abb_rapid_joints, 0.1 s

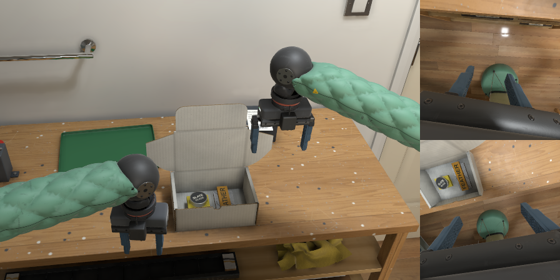R joints 115 37 -90 93 -69 104 -121, 775 -152 267, -1 0 -100, -2 -100 0, 110. L joints 131 48 -114 122 116 -83 57, 610 179 145, 1 -1 -100, -17 -99 1, 59. Torso joints 460. Base. Camera -47 154 952, 78 -13 -62, -14 -99 3
T_ROB_R: MoveAbsJ [115.2,37.5,-90.4,92.7,-69.0,103.6,-121.0], vmax, fine, tool0;
T_ROB_R: g_MoveTo 110.0;
T_ROB_L: MoveAbsJ [130.7,48.3,-113.8,122.2,115.8,-82.8,56.9], vmax, fine, tool0;
T_ROB_L: g_MoveTo 58.7;
Set_torso [459.5];
Set_base [0.0,0.0,0.0];

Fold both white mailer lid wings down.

T_ROB_R: MoveAbsJ [114.6,36.8,-91.4,89.6,-67.3,104.4,-114.2], vmax, fine, tool0;
T_ROB_L: MoveAbsJ [128.7,47.3,-112.2,118.2,114.1,-83.3,47.5], vmax, fine, tool0;
Set_base [-0.1,0.0,0.0];
